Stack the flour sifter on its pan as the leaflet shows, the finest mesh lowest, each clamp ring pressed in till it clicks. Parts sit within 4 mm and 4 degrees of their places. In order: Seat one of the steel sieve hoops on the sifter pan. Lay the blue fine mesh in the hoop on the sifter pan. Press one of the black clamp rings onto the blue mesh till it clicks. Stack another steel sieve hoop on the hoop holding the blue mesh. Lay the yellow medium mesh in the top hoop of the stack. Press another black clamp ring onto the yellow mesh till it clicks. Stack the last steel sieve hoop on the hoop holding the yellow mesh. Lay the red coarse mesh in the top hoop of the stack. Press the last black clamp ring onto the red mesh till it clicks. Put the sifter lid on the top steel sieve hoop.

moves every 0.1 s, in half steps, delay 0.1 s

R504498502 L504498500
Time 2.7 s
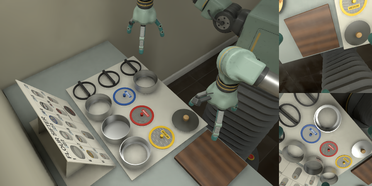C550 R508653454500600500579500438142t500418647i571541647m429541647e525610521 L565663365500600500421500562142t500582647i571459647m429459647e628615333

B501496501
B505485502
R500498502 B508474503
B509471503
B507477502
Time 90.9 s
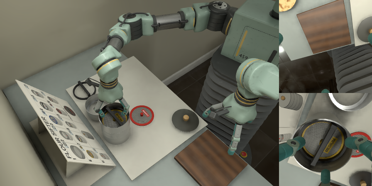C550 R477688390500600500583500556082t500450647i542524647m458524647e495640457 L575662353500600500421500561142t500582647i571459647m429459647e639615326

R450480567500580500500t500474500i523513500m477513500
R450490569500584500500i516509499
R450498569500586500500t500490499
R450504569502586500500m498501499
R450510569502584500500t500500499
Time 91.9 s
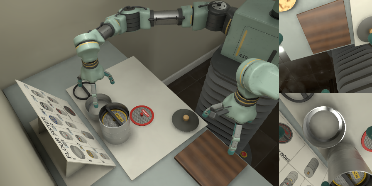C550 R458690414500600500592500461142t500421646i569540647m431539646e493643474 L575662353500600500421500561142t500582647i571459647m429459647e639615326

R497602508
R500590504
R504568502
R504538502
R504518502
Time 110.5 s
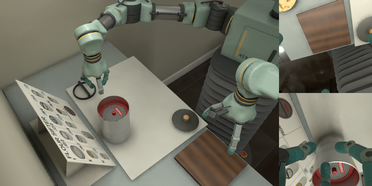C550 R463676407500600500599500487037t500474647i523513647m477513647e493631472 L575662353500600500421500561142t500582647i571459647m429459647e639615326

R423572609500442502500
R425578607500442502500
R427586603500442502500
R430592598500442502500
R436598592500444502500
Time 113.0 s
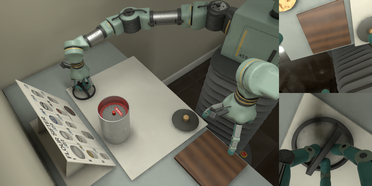C550 R434723446501600500578499563019t500482647i515509647m486508647e494650482 L575662353500600500421500561142t500582647i571459647m429459647e640615326

Rt500509496i488493494m511493494
Rt500509496i492494496m508494496
Rt500509496m505494497
Ri497494498m503494498
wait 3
R506496499i498493497m502493497
hold
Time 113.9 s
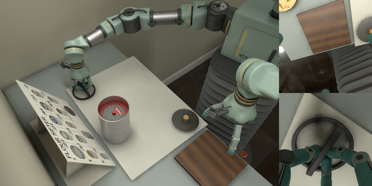C550 R434723446501600500578499563009t500483646i508507645m492507645e494650482 L575662353500600500421500561142t500582647i571459647m429459647e640615326

hold
hold
R504480502i499493498m502493498
R506460501
R506426499
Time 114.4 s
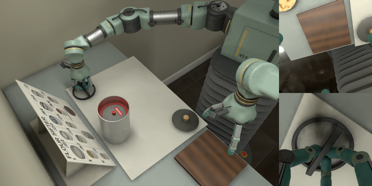C550 R434722446500600500578500563009t500483646i509506644m492506644e494650482 L575662353500600500421500561142t500582647i571459647m429459647e640615326

R510396495t500509496i494496496m506496496
R519374482
R531364467
R546366448500498500500m504495497
R557374435
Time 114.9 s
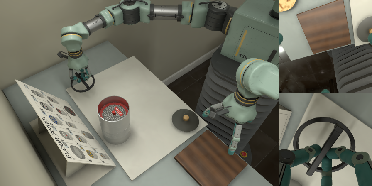C550 R437702443500600500578500563008t500483646i507507644m493507644e494641485 L575662353500600500421500561142t500582647i571459647m429459647e640615326

R567384422i496495497
R573394413
R578402407
R582410400i496494498m503494498
R585418396
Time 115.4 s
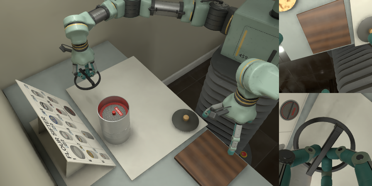C550 R449681427500600500577500564008t500483646i507507644m493507644e494631483 L575662353500600500421500561142t500582647i571459647m429459647e640615326

R589428394
R591436390i496495497m504495497
R595446387t500508496i497496497m503496497e509480415
R596460385t500507497i498497498m502497498
R595478387t500506498
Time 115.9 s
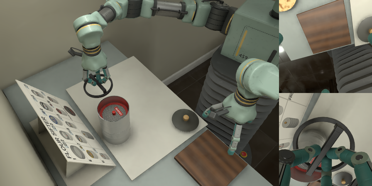C550 R465668406500600500577500564008t500483646i507506644m493506644e494624470 L575662353500600500421500561142t500582647i571459647m429459647e639615326

R583506398t500508497i496496498m504496498
R569528418t500509496i496495497m504495497
R549538445i495495497m505495497
R529538469t500508497i496495498m504495498
R515526487t500507497i497496498m503496498
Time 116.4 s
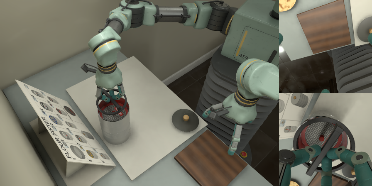C550 R479671389500600501577499564008t500483647i507507644m493507644e496625456 L575662353500600500421500561142t500582647i571459647m429459647e639615326

Ri498496498m502496498
Rt500505498i500497499m500497499
Rt500504498i501498500m499498500
Ri502498501m498498501
R504496502t500504499
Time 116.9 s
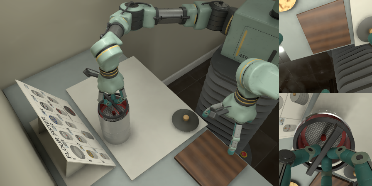C550 R479674387500600500577500564009t500483647i508507644m492507644e496627455 L575662353500600500421500561142t500582647i571459647m429459647e639615326

R504498502i501498500m499498500
R502504502t500503499
R498512500i502499500m498499500
R498518500
R500522500t500503499i503499501m497499501
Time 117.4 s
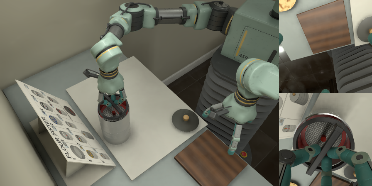C550 R479675387500600500577500564011t500482647i509507645m492507645e496628455 L575662353500600500421500561142t500582647i571459647m429459647e639615326

R502526500t500502499
R504532502t500504498i499497499m501497499
R504536502t500513494i489491493m511492493
R506540501t500522488i478485483m522486483
R506534501t500527483i473482476m527483476
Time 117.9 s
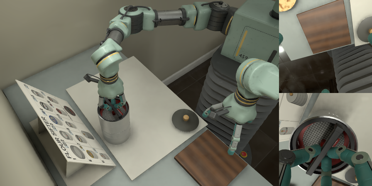C550 R479682387500600500577500564008t500483647i507506644m493507644e495632456 L575662353500600500421500561142t500582647i571459647m429459647e639615326

R506528501m524483478
R504522502t500527484i475483478
R504518502t500526484
R504516502
R504518502
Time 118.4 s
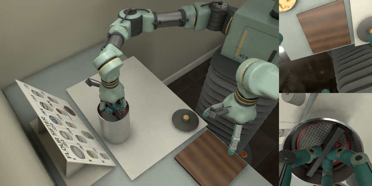C550 R479687387500600500577500564006t500485645i506507644m495507643e495635456 L575662353500600500421500561142t500582647i571459647m429459647e639615326

R502522502
R502526502
hold
hold
hold
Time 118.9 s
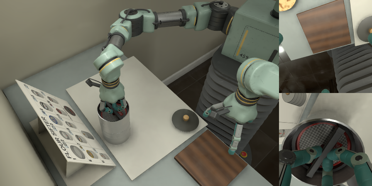C550 R479687387499600499577501563005t500486645i506507643m496507643e495636456 L576662353500600500421500561142t500582647i571459647m429459647e639615326

R504508502t500519490i481486485m518486486
R504496502t500507497i493495496m507495496
R504492502t500499500i501500500m499500500
Rt500498500i501501500m498501500
Rt500497500i502501500m498501500
Rt500496500i503501500m497501500
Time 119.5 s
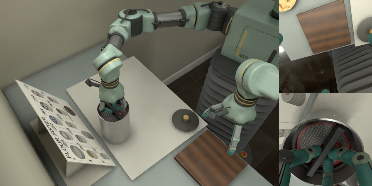C550 R479687387500600500577500564011t500483646i507509644m493509644e495635456 L575662353500600500421500561142t500582647i571459647m429459647e639615326

R504494502t500490500i513504501m489503501
Rt500492501i515504502m487503503
Rt500495501i511503502m488503503
R502494500
R504480500m496501501
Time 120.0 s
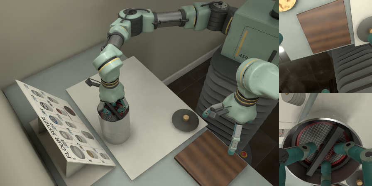C550 R479686388500600500577500564032t500474646i520513646m482512646e495635456 L575662353500600500421500561142t500582647i571459647m429459647e639615326

R504464502t500496500i504502500m495502500
R510440501t500495500i505503500m494503500
R520424504
R547428510
R578446515
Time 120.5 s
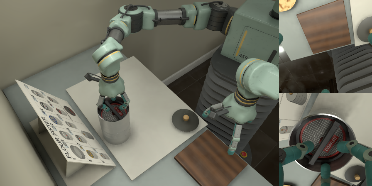C550 R480678388500600500577500564045t500469647i526515646m474515647e495631456 L575662353500600500421500561142t500582647i571459647m429459647e639615326

R608478523e496508518
R629504527
R639528530
R641542530
R641552530
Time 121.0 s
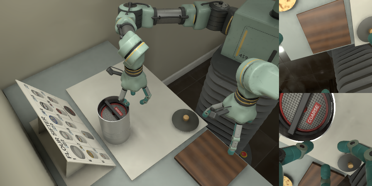C550 R501676392500600500577500564046t500469647i526516646m473516647e495631460 L575662353500600500421500561142t500582647i571459647m429459647e639615326

R639558528
R639566528
R635570528
R633576529
R629580527
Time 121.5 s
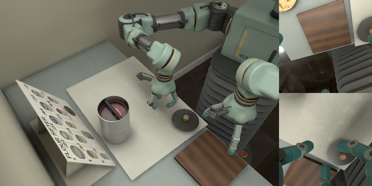C550 R527689397500600500577500564046t500469647i526516646m473516647e495642458 L575662353500600500421500561142t500582647i571459647m429459647e639615326

R627584527
R621588526
R606590523e534588451
R590588518
R564574515
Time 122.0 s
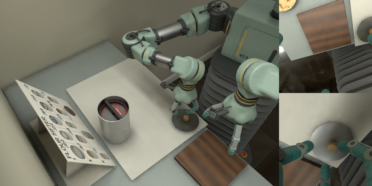C550 R550706401500600500577500564046t500469647i526516646m473516647e499656448 L576662353500600500421500561142t500582647i571459647m429459647e639615326

R539554509
R519532506
hold
hold
R504500502
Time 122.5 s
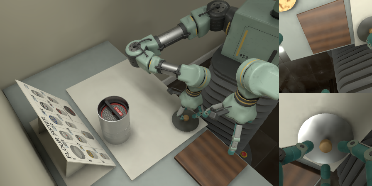C550 R556715402500600500577500564046t500469647i526516646m473516647e502666445 L575662353500600500421500561142t500582647i571459647m429459647e639615326

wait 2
R502498500
R502500500
R502510500
R502520502
R502532502
R500536502t500504500i497498500m503498500
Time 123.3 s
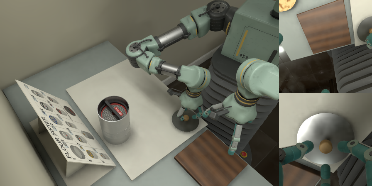C550 R557716402500600500577500564046t500469647i526516646m473516647e503667446 L576662353500600500421500561142t500582647i571459647m429459647e639615326

R500532502t500512500i491494500m510494500
R502522502t500512500i491494500m510494500
R502512500t500505500
Rt500504498i495497498m506497498
Rt500503500i498499500m503498500
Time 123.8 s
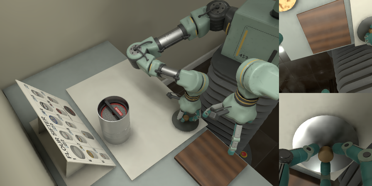C550 R556722402500600500577500564025t500480647i518511646m482510647e503670447 L575662353500600500421500561142t500582647i571459647m429459647e639615326

Rt500504499i497498499m504498498
R502498502t500507497i491495496m510494495
Rt500512494i484491491m515491491
Rm515491491
Rm515492492
hold
hold
hold
R500498502
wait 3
R500482500
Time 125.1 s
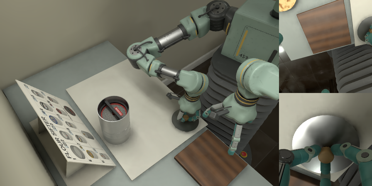C550 R556723402500600500577500564020t500483646i516509645m485509645e503671448 L576662353500600500421500561142t500582647i571459647m429459647e639615326

R500462500
R494426499
R484396497
R463376493
R443368489
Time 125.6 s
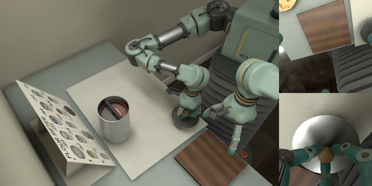C550 R555715402500600500577500564020t500483646i516509645m485509645e502665446 L575662353500600500421500561142t500582647i571459647m429459647e639615326

R422372485
R406380482
R394390479
R385398476
R379406474
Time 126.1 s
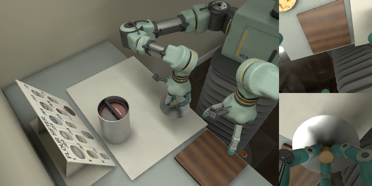C550 R538689399500600500577500564020t500483646i516509645m485509645e496647452 L575662353500600500421500561142t500582647i571459647m429459647e639615326

R375412473
R371420473
R367428471
R363438472m515493493
R359446472
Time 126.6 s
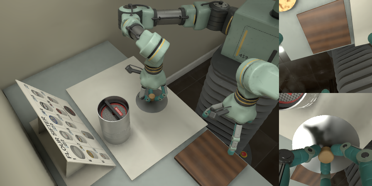C550 R516675394501600500577499564020t500483646i516509645m485509645e495632459 L575662353500600500421500561142t500582647i571459647m429459647e639615326

R357458470
R359474472
R373500473
R394522479
R429536486
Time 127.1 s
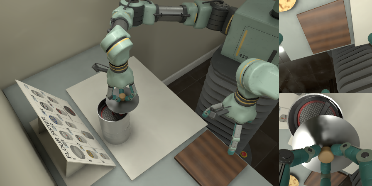C550 R486669388502600500577499564020t500483646i516509645m485509646e496624457 L575662353500600500421500561142t500582647i571459647m429459647e639615326

R461538491
R484528497
hold
hold
hold
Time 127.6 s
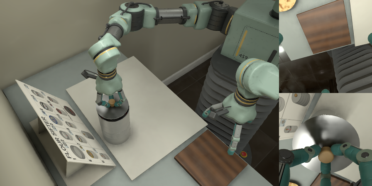C550 R478675386501600500577499564020t500483646i516509645m485509646e496627454 L575662353500600500421500561142t500582647i571459647m429459647e639615326

hold
R504496500
hold
R506496499
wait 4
R506500499
R506506499i484493492m515493492
R506512499
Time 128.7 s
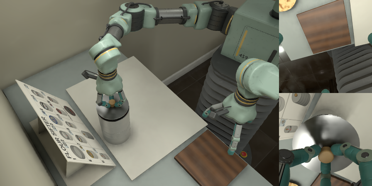C550 R478675386500600500577500564020t500483646i516509645m485509646e496627454 L575662353500600500421500561142t500582647i571459647m429459647e639615326

R504514500e501518492
R504514502e499522492
R504512502e499518492
hold
hold
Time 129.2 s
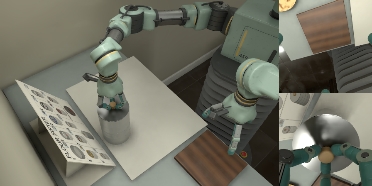C550 R479678386500600500577500564020t500483646i516509645m485509646e496630454 L575662353500600500421500561142t500582647i571459647m429459647e639615326

R504500502
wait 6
R504498502t500506498i492496497m508497497
Rt500499500i499500500m501500500
R502496502t500498500i501501500m499501500
Rt500497500i502501500m498501500
Rt500497500i503502500m497502500
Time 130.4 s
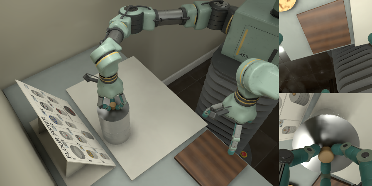C550 R479679386500600500577500564022t500482646i517510646m484510646e496631454 L575662353500600500421500561142t500582647i571459647m429459647e639615325

Rt500492500i507504500m492504500
Rt500491500i507504500m491505500
Rm493504500
Rm497502500
hold
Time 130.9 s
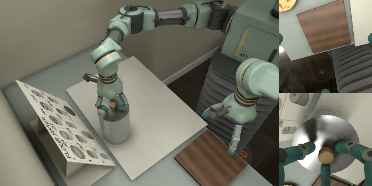C550 R478679386500600500577500564041t500472646i524514646m475515646e496631454 L575662353500600500421500561142t500582647i571459647m429459647e639615325

hold
Rt500499501i501500501
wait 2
R504488502t500491500i508505500m492504500
R504474502t500483500i515509500m485509500
R508450505t500476500i521512500m479512500
R517430511t500480500i518511500m481511500
R536416527
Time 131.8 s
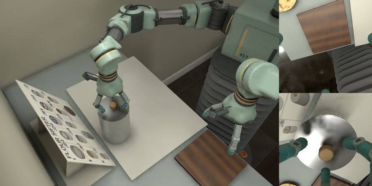C550 R479676386500600500577500564073t500454647i538522647m462522647e496629454 L575662353500600500421500561142t500582647i571459647m429459647e639615325

R563416551
R584426569
R593444576
R584460569
R565474555
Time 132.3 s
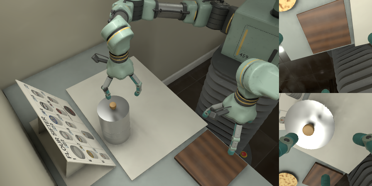C550 R489662395500600500577500564100t500442647i550529647m450529647e495621463 L575662353500600500421500561142t500582647i571459647m429459647e639615325

R543484536
hold
hold
R508496503
R506496501
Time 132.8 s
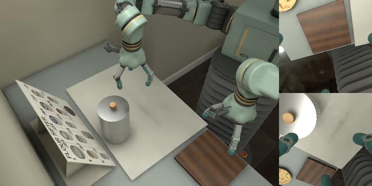C550 R497659402500600500577500564100t500442647i550529647m450529647e495621470 L575662353500600500421500561142t500582647i571459647m429459647e639615325

hold
hold
hold
hold
hold
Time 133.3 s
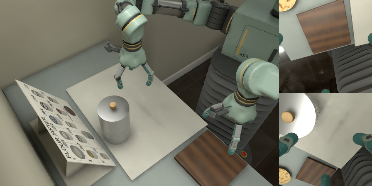C550 R498659402500600500577500564100t500442647i550529647m450529647e495621470 L575662353500600500421500561142t500582647i571459647m429459647e639615325

hold
hold
hold
hold
hold
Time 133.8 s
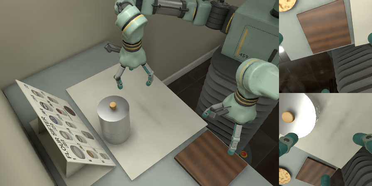C550 R498659402500600500577500564100t500442647i550529647m450529647e495621470 L575662353500600500421500561142t500582647i571459647m429459647e639615325

done
